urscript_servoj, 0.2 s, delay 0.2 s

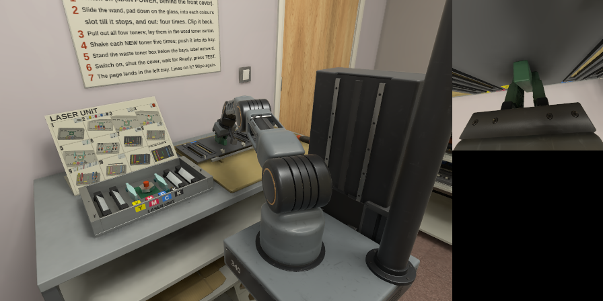R joints 113 72 36 18 45 145, -186 -687 42, 2 -52 -86, 100 4 0, 18. Torso joints 496. Base. Camera 428 312 495, -50 -77 -40, -83 55 -4
servoj([1.9708, 1.2609, 0.6215, 0.3170, 0.7831, 2.5335])
rq_move(207)
set_torso([0.496])
set_base([0.000, 0.000, 0.0000])

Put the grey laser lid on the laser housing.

servoj([1.9717, 1.1977, 0.6359, 0.3057, 0.8320, 2.5476])
rq_move(254)
set_base([0.000, 0.000, 0.0005])
